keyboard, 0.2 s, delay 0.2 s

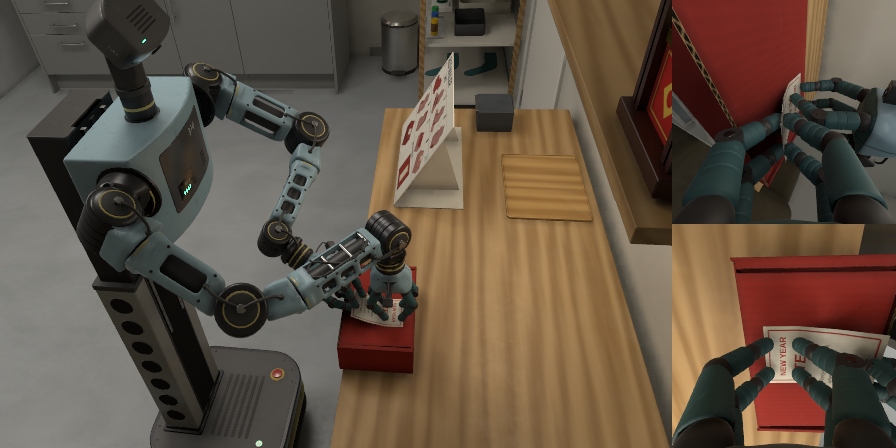R 49 942 785, 3 100 0, -99 3 13, 18, tips 19 -18 130, 19 16 130, -19 16 130, -19 -19 130. L -30 932 809, 77 47 -44, 45 -88 -15, 0, tips 19 5 131, 19 -7 131, -19 -5 131, -19 7 131. Base. Camera 1033, -5 66 75, 100 8 0

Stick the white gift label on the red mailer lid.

R> z14 index 0 1 0 middle 0 1 0 L> a4 r2 w1 l1 z13 thumb 0 10 0 index 0 -9 0 middle 0 -10 0 ring 0 10 0
